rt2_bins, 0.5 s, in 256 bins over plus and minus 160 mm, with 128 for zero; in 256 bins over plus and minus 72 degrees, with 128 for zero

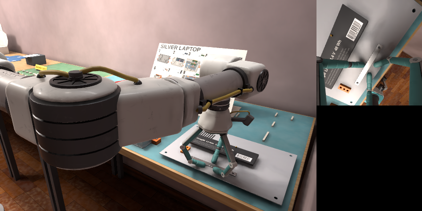R 397 -643 -6, 0 0 -100, -100 3 0, 27, tips 0 -20 167, 17 10 167, -17 10 167. Base. Camera -113 -816 418, 76 52 -39, 56 -83 -1

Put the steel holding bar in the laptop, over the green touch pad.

0 128 128 127 128 128 128 229 128 131 129 125 127 128 131 125 128 128 128 128
